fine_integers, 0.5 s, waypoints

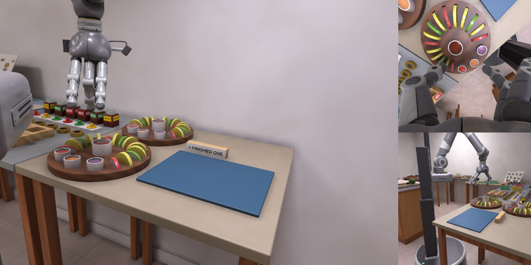R 420 -197 197, 0 1 -100, -99 13 0, 83, tips 0 -54 176, 30 123 159, 0 52 178, -30 124 157. Base. Camera -326 -196 333, 88 -38 -29, -38 -92 7
42014,-19656,19686,-20628,23612,35,8261,0,-5377,17622,3035,12292,15866,0,5214,17799,-3034,12418,15725,0,0,0

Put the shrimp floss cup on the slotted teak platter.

done
